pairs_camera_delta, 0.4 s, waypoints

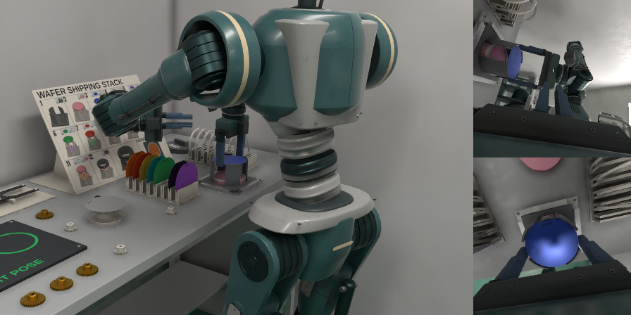R -19 0 1576, -7 95 32, 50 -24 83, 99. L -135 -103 1536, 100 1 8, 3 -96 -29, 12. Base. Camera 533, 4 -96 -29

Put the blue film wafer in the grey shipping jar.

R: position x=-2 y=+36 z=+11 grip=-3 | L: position x=+0 y=+0 z=+0 | base forward=+0 left=+0 turn_left=+0.0
